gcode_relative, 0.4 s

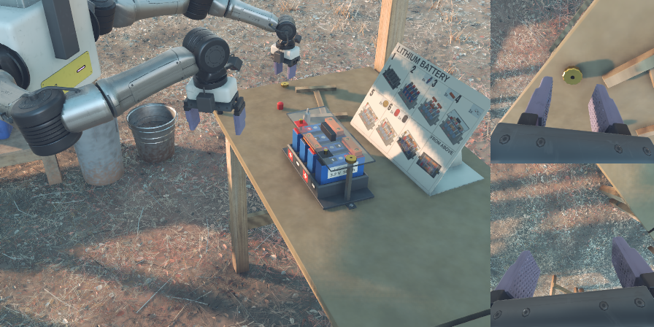R 597 -154 1218, 5 6 -100, 100 6 5, 94. L 471 711 911, 0 0 -100, 94 -34 0, 49. Base. Camera 1042 -1074 1843, -31 75 -58, 93 37 -3

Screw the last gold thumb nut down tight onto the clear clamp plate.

T2 G91 G1 X0.9 Y-0.3 Z-15.1
